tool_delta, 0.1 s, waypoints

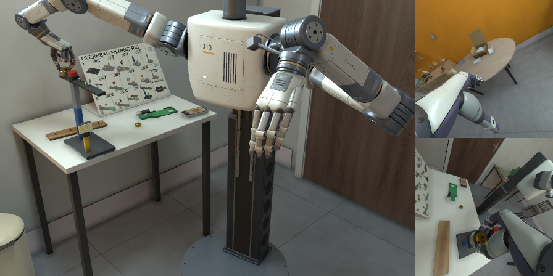R -573 527 1706, -1 100 0, 100 1 0, 27, tips 15 25 124, 24 67 126, 6 68 125, -10 40 66, -22 39 60. L 125 407 816, 0 100 0, 53 0 84, 96, tips 15 12 123, 21 -106 124, 4 -106 125, -13 -107 122, -28 -104 102. Base. Camera 841, 0 45 90, 100 0 0

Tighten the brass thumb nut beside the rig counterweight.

R499501499500500464492t500504500i500495500m500496500r500500500l500500500 L499501500500500500500 B500500500
